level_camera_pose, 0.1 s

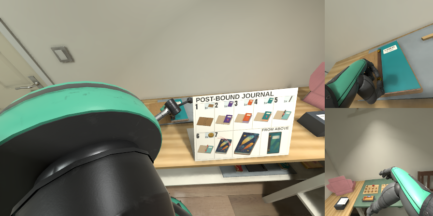R 513 -37 -268, 34 60 73, 94 -24 -24, 96, tips 15 -12 123, 21 106 124, 4 106 125, -13 107 122, -28 104 102. L 18 503 494, 11 99 12, 36 7 -93, 3, tips 18 -33 105, 18 -59 108, 7 -43 72, -10 -40 63, -21 -39 57. Base. Head 58 38. Camera 532, -5 65 75, 100 8 0
R628491183534560573594476476096t500500500i500500500m500500500r500500500l500500500 L505626374511599512536507407003t500500500i500500500m500500500r500500500l500500500 B500500500 E500500

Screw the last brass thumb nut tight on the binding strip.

L504626374515599506496507400000t500498499i501505498m500500497r500500498l501500498 E499500
